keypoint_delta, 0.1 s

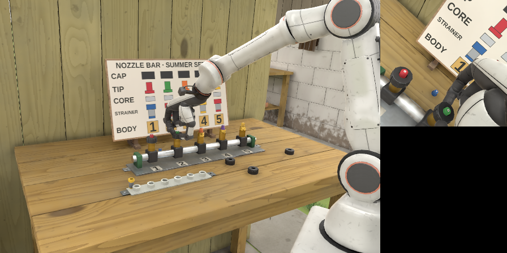R -24 379 1115, -2 100 2, -64 -3 77, 15, tips 23 40 154, 25 90 156, 9 64 89, -14 60 79, -31 60 72. Base. Camera 467, 1 29 96, 100 -5 0

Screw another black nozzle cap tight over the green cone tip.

R498500499490499510515500491t502508498i501493497m500500500r500500500l501499500 B500500500
